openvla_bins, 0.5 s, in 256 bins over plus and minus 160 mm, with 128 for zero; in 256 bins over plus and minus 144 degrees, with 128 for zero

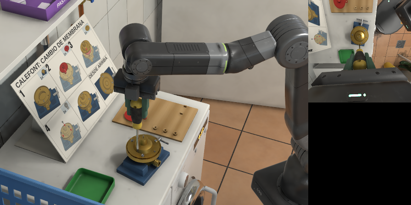R -45 25 1335, -1 75 66, 96 20 -22, 31. Camera 1152, 1 -75 -66

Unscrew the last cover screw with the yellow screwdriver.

114 120 137 127 169 164 52
